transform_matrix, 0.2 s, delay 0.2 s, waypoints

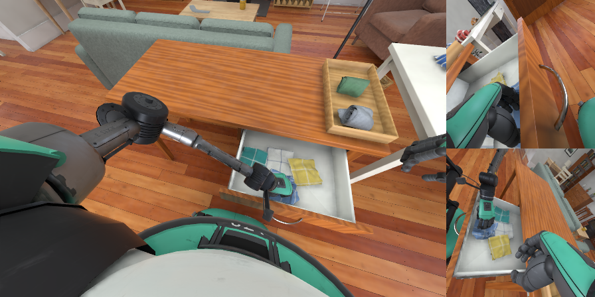R 353 -378 935, -1 -4 -100, 48 87 -4, 23, tips 15 28 124, 21 66 126, 4 66 126, -12 66 121, -27 68 110. L 292 -129 668, 0 0 -100, -31 95 0, 40, tips 15 -19 124, 21 -74 125, 4 -74 126, -13 -75 122, -28 -77 109. Base. Head 15 54. Camera 122 19 1276, 46 15 -87, 26 -97 -3
right matrix: -0.875 0.483 -0.008 0.353 0.483 0.875 -0.036 -0.378 -0.010 -0.035 -0.999 0.935; gripper: 0.023; thumb: 0.015 0.028 0.124; index: 0.021 0.066 0.126; middle: 0.004 0.066 0.126; ring: -0.012 0.066 0.121; little: -0.027 0.068 0.110
left matrix: -0.951 -0.308 -0.004 0.292 -0.308 0.951 0.001 -0.129 0.004 0.002 -1.000 0.668; gripper: 0.040; thumb: 0.015 -0.019 0.124; index: 0.021 -0.074 0.125; middle: 0.004 -0.074 0.126; ring: -0.013 -0.075 0.122; little: -0.028 -0.077 0.109
base: 0.000 0.000 0.000
head: 0.263 0.942

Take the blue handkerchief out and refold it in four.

right matrix: -0.870 0.493 -0.008 0.353 0.493 0.870 -0.030 -0.378 -0.008 -0.030 -1.000 0.935; thumb: 0.015 0.027 0.124; index: 0.021 0.067 0.126; middle: 0.004 0.066 0.125; ring: -0.013 0.067 0.122; little: -0.028 0.067 0.109
left matrix: -0.951 -0.309 -0.005 0.293 -0.309 0.951 0.001 -0.129 0.004 0.003 -1.000 0.666; thumb: 0.014 -0.018 0.124; index: 0.022 -0.075 0.125; middle: 0.004 -0.075 0.126; little: -0.027 -0.077 0.110
